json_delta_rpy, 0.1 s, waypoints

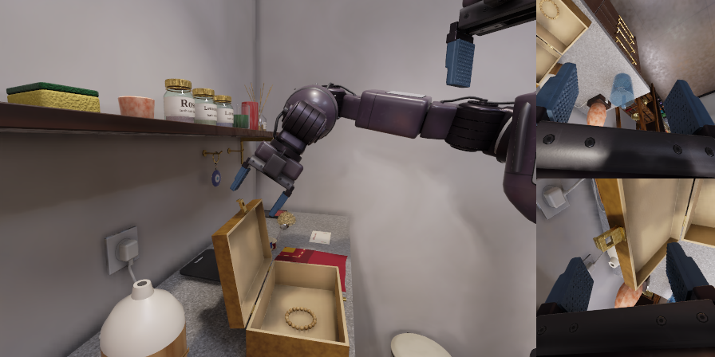R 614 -362 275, 49 -23 -84, -68 51 -54, 80. L 457 -41 470, 0 0 -100, 0 100 0, 94. Camera 829 90 390, -47 -87 -15, -88 47 1

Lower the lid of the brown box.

{"right": {"position": {"x": 15.4, "y": 18.0, "z": 0.0}, "rotation": {"roll": 3.2, "pitch": 0.3, "yaw": -1.4}}, "left": {"position": {"x": 0.0, "y": -0.1, "z": 0.0}}}
